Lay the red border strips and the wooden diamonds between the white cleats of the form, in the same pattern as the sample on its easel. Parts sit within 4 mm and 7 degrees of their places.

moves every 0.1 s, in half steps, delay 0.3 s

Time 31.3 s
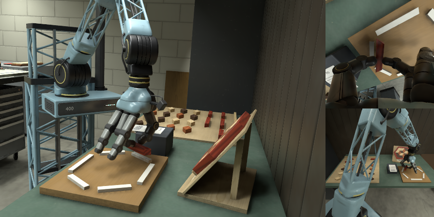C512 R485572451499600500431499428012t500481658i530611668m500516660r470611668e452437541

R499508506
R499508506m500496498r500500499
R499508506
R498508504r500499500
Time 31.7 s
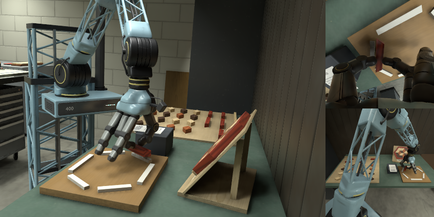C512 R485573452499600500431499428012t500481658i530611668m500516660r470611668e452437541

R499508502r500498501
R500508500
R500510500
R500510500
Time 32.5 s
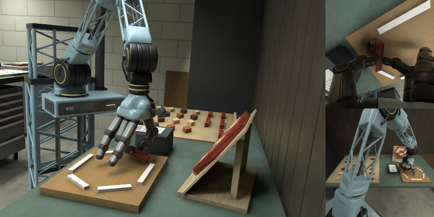C512 R485577453499600500431499428012t500481658i530611668m500516660r470608669e453438540

R502508501
R503508504
R501508503
R500508500
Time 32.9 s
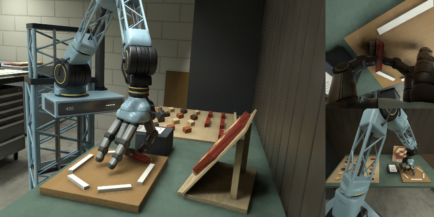C512 R485579453499600500431499428012t500481658i530611668m500516660r470608669e454439540

R500500500
hold
hold
hold
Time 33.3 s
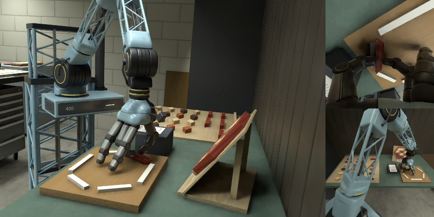C512 R485580453499600500431499428012t500480658i530611668m500515660r470608669e454439540

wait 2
Rm500497499
Rt500501500i500502499m500499500
Rt500499500i500501500m500501500
hold
Rt500498500
Rm500502500
Rt500498500i500506496m500504500r500507496
Rt500499500i500507495r500511493
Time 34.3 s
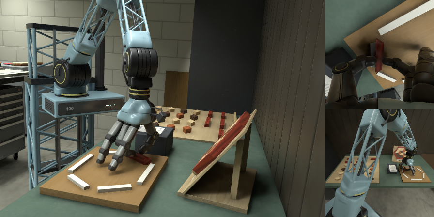C512 R485580453499600500431499428015t500479658i530611668m500517660r470608669e454439540

Ri500510492r500512491
Rr500508493
Ri500505495r500505495
Ri500504496r500503497
Ri500504496r500502498
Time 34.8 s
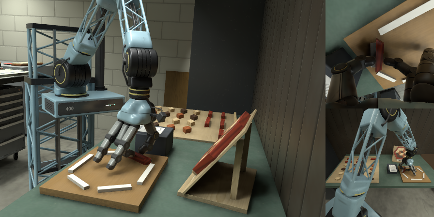C512 R485580453499600500431499428019t500478658i530619662m500520660r470620661e454439540

R500498500i500503497
R499486502
R501468507i500505496m500499500r500501500
R515452529500492500500i500505496
R533444557500482500500
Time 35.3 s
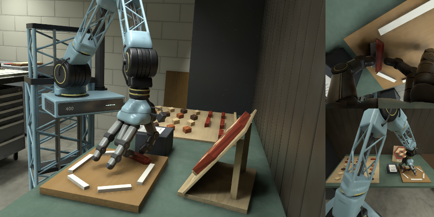C512 R485580453499600500431499428019t500478658i530620661m500520660r470624657e454439540

R547450584500470500500i500503497
R555460599500458500500
R560472608500448500500
R563480611502444501500
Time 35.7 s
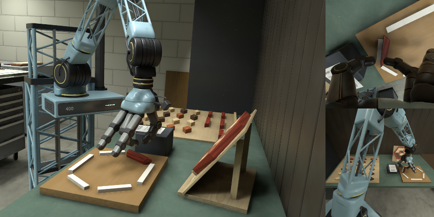C512 R489571459500600500436499424018t500478658i530623659m500519660r470625656e451434546

R562486613502442501500
R563490611502442501500
R562494613502444501500
R563494611501444498500
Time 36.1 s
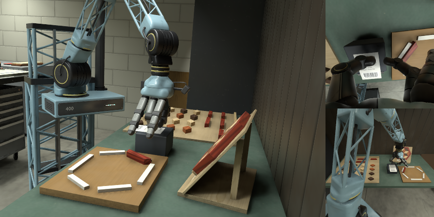C512 R503564484500600499471499404018t500478658i530624657m500519660r470625657e446426560

R561496610501442498500
R561498610502442501500
R563500611502444501500
R563502611502444501500
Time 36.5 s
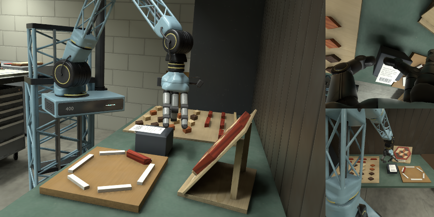C512 R517563507501600499513499401018t500478658i530624657m500519660r470625657e444424568

R562502613501444498500
R563504611501444498500
R563506611500444500500
R563508611502442501500
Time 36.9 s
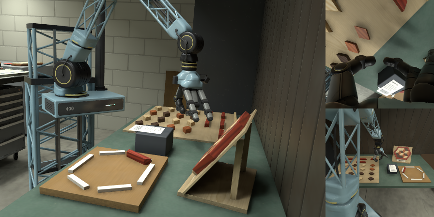C512 R529563528500600499548499412018t500478658i530624657m500519660r470625657e446424572

R562510613502444501500
R559514609501446498500
R557520604501454498500
R555524594501464498500
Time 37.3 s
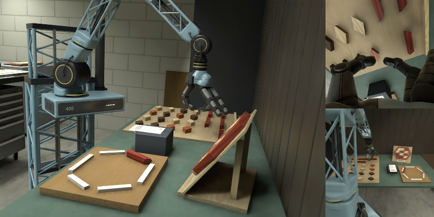C512 R543564551500600499580500440018t500478658i530624657m500519660r470625657e452426576

R543532578502478501500
R531538556500490500500
R519536531501496498500
R507530512e515512509
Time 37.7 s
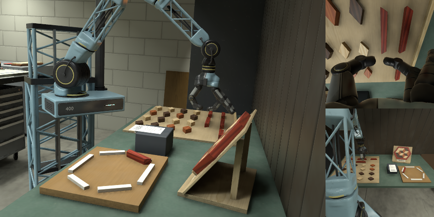C512 R556568573500600500596500471018t500478658i530624657m500519660r470625657e461431580

R499518502
hold
hold
hold
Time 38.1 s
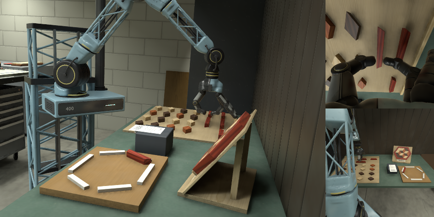C512 R560576581500600500597500476018t500478658i530624657m500519660r470625657e468436583

hold
R502512501
R501524503
R501528503500498500500
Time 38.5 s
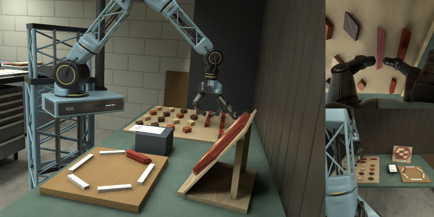C512 R560577581500600500597500476018t500478658i530624657m500519660r470625657e468436583

R501522503
R502518501
R500514500
hold
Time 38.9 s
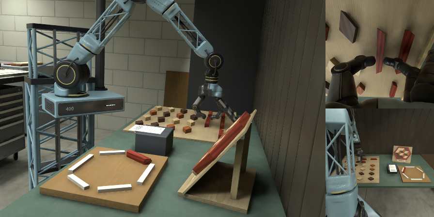C512 R561581582500600500597500477018t500478658i530624657m500519660r470625657e471438583

hold
R500500500t500502500m500498500
Rt500505500m500495500
hold
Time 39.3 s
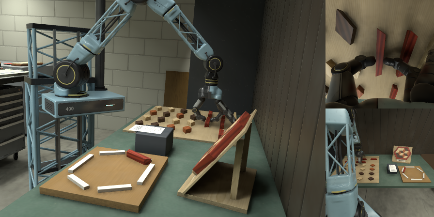C512 R561583582500600500597500477018t500478658i530624657m500519660r470625657e472439582

Rt500501500m500499500
Rt500501499i500498502m500497498r500499501
R500500500i500493506r500495504
Rt500502499i500493506m500496498r500494505
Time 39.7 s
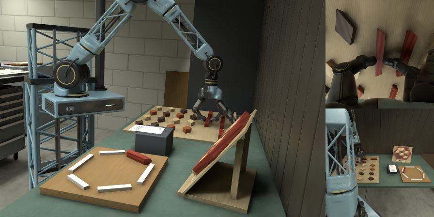C512 R561583582501600500597500477013t500480658i530624657m500517661r470625657e472439583

Ri500492506r500494505
Ri500493505r500493506
Ri500494504r500493505
Ri500494504r500497502
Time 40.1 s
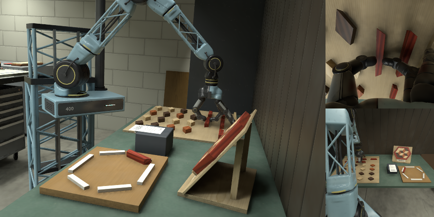C512 R561583582501600500597499477012t500480658i530618662m500516659r470620661e472439583

R500498500
R498482499i500497502r500497502
R496462494500502500500
R486440469500510500500
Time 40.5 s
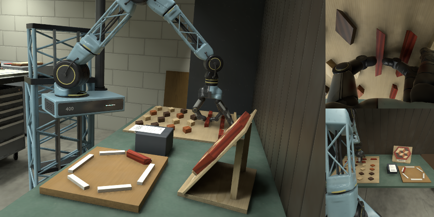C512 R561583582500600500597500477012t500480658i530610668m500516659r470614666e472439583

R474432442500522500500
R463440414500536500500
R456454400499550502500
R453470397501560503500
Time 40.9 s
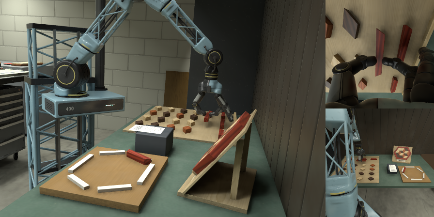C512 R558573576501600500595499469012t500480658i530609669m500516660r470610668e464434581

R454478399502564501500
R454484399500564500500
R454488399499566502500
R456490400499566502500
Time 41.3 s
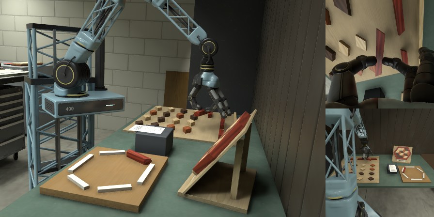C512 R549566558500600500579500438012t500480658i530609669m500516660r470610668e458429579

R455492397499566502500
R454494399499566502500
R454496399497566501500
R454496399498564499500
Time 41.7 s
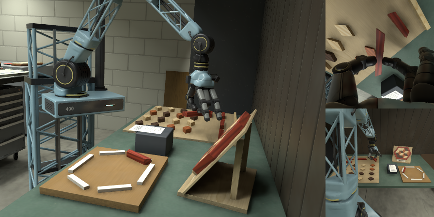C512 R538563534500600500535500406012t500480658i530609669m500516660r470610668e452427574

R454498399498564499500
R455500397500566500500
R456500400499566502500
R454498399499566502500
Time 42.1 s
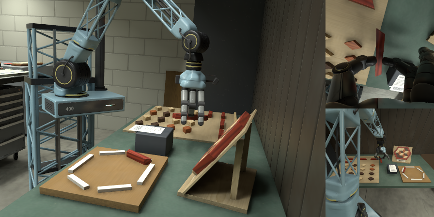C512 R529562515500600500493500400012t500480658i530609669m500516660r470610668e451427571

R454500399498564499500
R454502399498564499500
R454502399498566499500
R454504399499566502500
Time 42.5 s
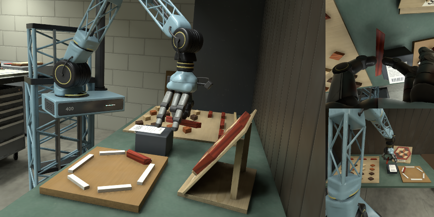C512 R519562494499600500446500416012t500480658i530609669m500516660r470610668e453429566

R455504397499566502500t500503499m500498500r500499501
R454506399500566500500e530530463
R454506399498564499500e529532461
R455508397498562499500m500496499r500501499
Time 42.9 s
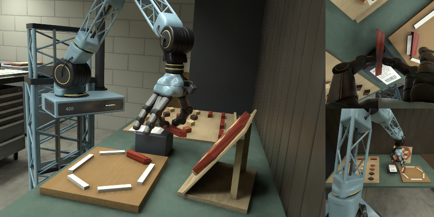C512 R508563470499600501410499456012t500480658i530609669m500516660r470610669e458435556

R454510395497560501500
R452516394497554501500
R454520399498544499500m500496498r500499500
R460528415498528499500
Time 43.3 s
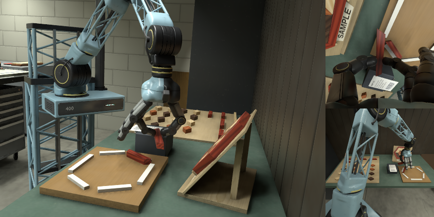C512 R498564449499600501400499501012t500481658i530609669m500516661r470610669e463442546

R471532435498512499500r500498501
R485530466
R493526486
R498516499
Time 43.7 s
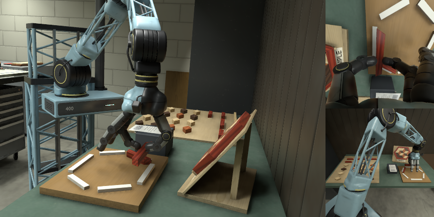C512 R489570431499600500403499524012t500481658i530609669m500516661r470609669e466452533

hold
hold
hold
hold
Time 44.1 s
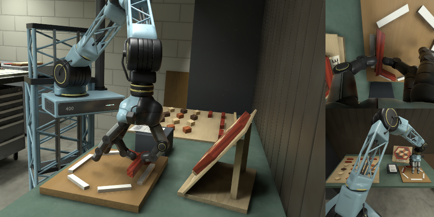C512 R489574429500600500403500524012t500481658i530609669m500516661r470608669e466453531

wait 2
R502500501
R504504502
R505506503
R507506503
R505506503500502500500
